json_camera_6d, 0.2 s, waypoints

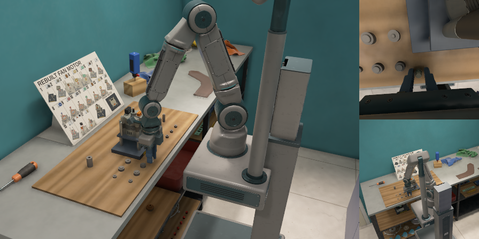R -109 149 1360, -1 87 49, 38 -45 81, 22. Base. Camera 827, 2 -87 -49
{"arm": {"position": [-0.109, 0.149, 1.360], "rotation": [-0.925, -0.195, 0.327, 0.381, -0.449, 0.809], "gripper": 0.022}, "base": [0.000, 0.000, 0.000]}

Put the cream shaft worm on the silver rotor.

{"arm": {"position": [-0.109, 0.150, 1.359], "rotation": [-0.925, -0.196, 0.326, 0.380, -0.447, 0.810], "gripper": 0.007}, "base": [0.000, 0.000, 0.000]}
